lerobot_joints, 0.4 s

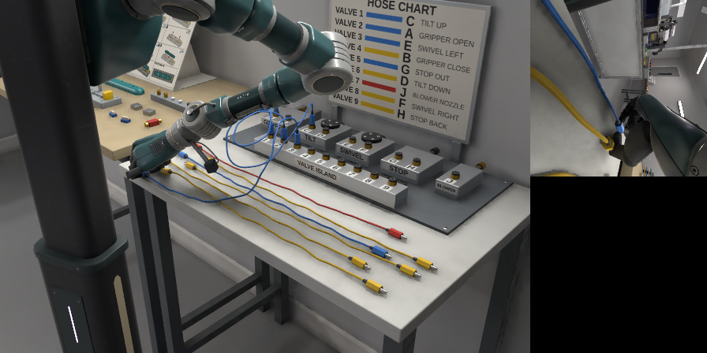R joints 56 25 -116 103 -85 15 65, 267 144 1, 32 62 -72, -89 46 -1, 8, tips 16 31 107, 18 64 107, 6 43 74, -10 40 66, -21 39 60. Torso joints 839. Base. Camera -656 -643 600, 79 39 -46, 43 -90 -2
{"j1.pos": 56.0, "j2.pos": 25.2, "j3.pos": -115.5, "j4.pos": 103.2, "j5.pos": -85.1, "j6.pos": 14.9, "j7.pos": 65.4, "grip.pos": 9, "thumb_x.pos": 16.5, "thumb_y.pos": 30.6, "thumb_z.pos": 106.5, "index_x.pos": 17.6, "index_y.pos": 64.2, "index_z.pos": 107.3, "middle_x.pos": 6.5, "middle_y.pos": 43.5, "middle_z.pos": 74.1, "ring_x.pos": -9.9, "ring_y.pos": 40.3, "ring_z.pos": 65.8, "little_x.pos": -21.4, "little_y.pos": 39.1, "little_z.pos": 59.7, "t1.pos": 839.4, "forward.pos": 0.0, "left.pos": 0.0, "turn_left.pos": 0.0}

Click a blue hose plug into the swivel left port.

{"j1.pos": 55.5, "j2.pos": 25.3, "j3.pos": -115.3, "j4.pos": 102.7, "j5.pos": -84.6, "j6.pos": 15.1, "j7.pos": 64.4, "grip.pos": 2, "thumb_x.pos": 17.5, "thumb_y.pos": 33.9, "thumb_z.pos": 106.1, "index_x.pos": 18.8, "index_y.pos": 57.8, "index_z.pos": 107.5, "middle_x.pos": 6.5, "middle_y.pos": 43.3, "middle_z.pos": 73.7, "ring_x.pos": -9.9, "ring_y.pos": 39.6, "ring_z.pos": 65.7, "little_x.pos": -20.6, "little_y.pos": 39.1, "little_z.pos": 59.0, "t1.pos": 839.0, "forward.pos": 0.0, "left.pos": 0.0, "turn_left.pos": 0.0}
